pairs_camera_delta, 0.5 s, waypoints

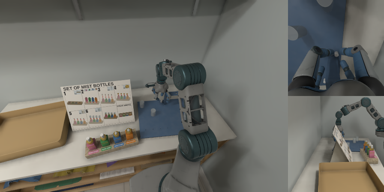R 123 8 914, 4 67 75, 61 -61 51, 35, tips 0 -22 157, 26 0 157, 0 33 157, -70 0 158. Base. Camera 717, 0 -72 -70

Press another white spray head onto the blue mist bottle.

position x=+10 y=+12 z=+12 rotation rx=+0.1 ry=+0.3 rz=+0.3 grip=-1 index index_x=+0 index_y=+0 index_z=+0 middle middle_x=+0 middle_y=+0 middle_z=+0 ring ring_x=+0 ring_y=+0 ring_z=+0 | base forward=+0 left=+0 turn_left=+0.0
